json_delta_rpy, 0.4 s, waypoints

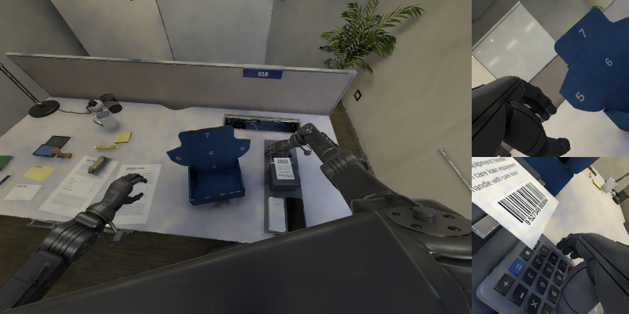R 523 -350 761, 0 0 -100, 30 95 0, 81, tips 13 -25 95, 18 103 96, 3 103 97, -11 104 93, -25 100 76. L 395 243 961, 47 -24 -85, -75 39 -53, 33, tips 13 -16 105, 17 -62 105, 4 -62 105, -10 -63 102, -23 -64 91. Base. Camera 121 -16 1459, 54 -13 -83, -23 -97 0

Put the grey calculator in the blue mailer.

{"right": {"position": {"x": 1.1, "y": -0.4, "z": -4.2}, "rotation": {"roll": -0.1, "pitch": 0.0, "yaw": 0.0}, "thumb": {"thumb_x": 0.2, "thumb_y": -0.3, "thumb_z": -0.2}, "index": {"index_x": -0.1, "index_y": 0.2, "index_z": -0.1}, "middle": {"middle_x": 0.0, "middle_y": 0.5, "middle_z": -0.2}, "ring": {"ring_x": 0.0, "ring_y": -0.2, "ring_z": 0.1}, "little": {"little_x": -0.1, "little_y": 0.4, "little_z": -0.2}}, "left": {"position": {"x": 0.8, "y": -0.5, "z": -0.1}, "thumb": {"thumb_x": -0.8, "thumb_y": 0.0, "thumb_z": -1.0}, "index": {"index_x": 0.0, "index_y": 0.4, "index_z": 0.1}, "middle": {"middle_x": 0.0, "middle_y": 0.1, "middle_z": -0.1}, "ring": {"ring_x": 0.0, "ring_y": 0.5, "ring_z": 0.0}, "little": {"little_x": -0.1, "little_y": -0.1, "little_z": 0.0}}, "base": {"forward": 0.1, "left": -0.5, "turn_left": 0.0}}
